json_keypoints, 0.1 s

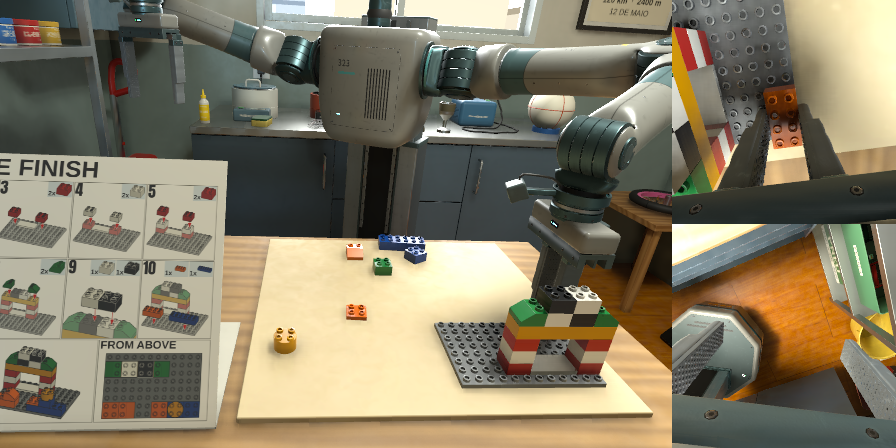R 483 -359 271, 0 0 -100, 0 -100 0, 128. L 579 505 38, 0 0 -100, -87 -50 0, 30. Base. Camera 1198 438 399, -83 -39 -39, -44 90 5
{"right": {"points": [483.7, -358.9, 391.4, 483.5, -284.9, 271.4, 483.5, -432.9, 271.3]}, "left": {"points": [578.0, 505.2, 158.4, 556.7, 492.3, 38.4, 600.3, 517.2, 38.5]}, "base": [0.0, 0.0, 0.000]}

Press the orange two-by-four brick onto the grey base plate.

{"right": {"points": [483.7, -358.9, 391.2, 483.6, -284.9, 271.3, 483.6, -432.9, 271.2]}, "left": {"points": [577.7, 505.1, 146.2, 561.5, 495.2, 26.2, 594.8, 514.2, 26.3]}}
